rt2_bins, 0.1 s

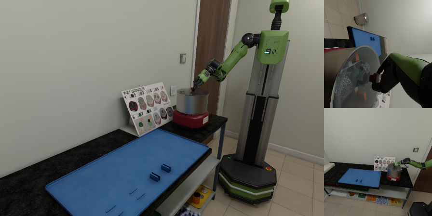R 570 -418 272, 15 -67 -72, 98 20 2, 16, tips 15 25 124, 16 67 125, 7 45 63, -10 43 56. Base. Camera 1826 -1 569, -84 -44 -33, -47 88 3

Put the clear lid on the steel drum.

0 127 128 126 128 128 128 253 128 128 128 128 128 128 128 128 128 128 128 128 128 128 128
